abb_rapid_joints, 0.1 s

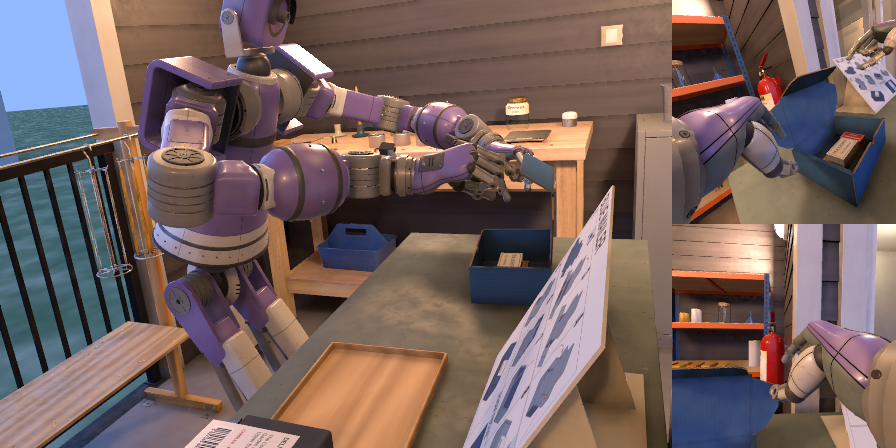R joints 87 61 -82 120 -17 -48 128, 591 -152 230, 68 47 -56, 72 -31 62, 24, tips 15 19 124, 16 74 125, 6 43 74, -10 40 66. L joints 72 62 -63 98 110 -19 -20, 567 168 135, 23 -54 -81, -79 37 -48, 26, tips 15 -19 125, 15 -75 125, 6 -44 74, -10 -40 66. Torso joints 467. Base. Camera 763 -1093 468, -43 86 -28, 90 41 -11
T_ROB_R: MoveAbsJ [86.9,61.5,-82.2,120.1,-16.9,-47.9,128.0], vmax, fine, tool0;
T_ROB_R: g_MoveTo 24.3;
T_ROB_R: Set_thumb [15.1,19.2,124.0];
T_ROB_R: Set_index [15.5,73.9,125.2];
T_ROB_R: Set_middle [6.0,43.1,74.4];
T_ROB_R: Set_ring [-10.0,40.3,66.1];
T_ROB_L: MoveAbsJ [72.1,61.8,-63.0,97.7,109.5,-18.7,-19.6], vmax, fine, tool0;
T_ROB_L: g_MoveTo 25.6;
T_ROB_L: Set_thumb [14.8,-18.9,124.8];
T_ROB_L: Set_index [15.1,-75.2,125.5];
T_ROB_L: Set_middle [6.3,-43.8,74.2];
T_ROB_L: Set_ring [-9.7,-40.4,65.6];
Set_torso [467.4];
Set_base [0.0,0.0,0.0];

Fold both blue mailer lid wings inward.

T_ROB_R: MoveAbsJ [88.2,63.3,-82.4,117.6,-12.4,-41.5,131.2], vmax, fine, tool0;
T_ROB_R: g_MoveTo 26.0;
T_ROB_R: Set_thumb [15.2,18.1,124.0];
T_ROB_R: Set_index [15.6,74.8,125.0];
T_ROB_R: Set_middle [5.9,43.2,74.8];
T_ROB_R: Set_ring [-10.0,40.3,66.8];
T_ROB_L: MoveAbsJ [73.0,63.1,-65.3,98.3,108.5,-14.2,-9.1], vmax, fine, tool0;
T_ROB_L: g_MoveTo 25.8;
T_ROB_L: Set_thumb [14.9,-18.7,124.8];
T_ROB_L: Set_middle [6.3,-43.8,74.3];
T_ROB_L: Set_ring [-9.8,-40.8,65.1];
